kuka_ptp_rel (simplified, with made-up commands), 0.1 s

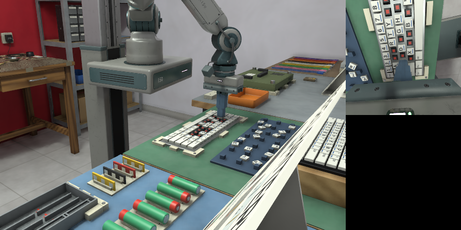R joints -117 -52 -129 125 -70 41 137, 436 -141 28, 0 0 -100, -99 13 0, 0. Torso joints 524. Base. Camera 712 -971 324, -45 83 -33, 88 48 1

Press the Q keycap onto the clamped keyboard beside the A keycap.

PTP_REL {A1 0.18, A2 -0.57, A3 0.85, A4 -2.32, A5 1.84, A6 1.69, A7 -2.46}
GRIP(24.0)
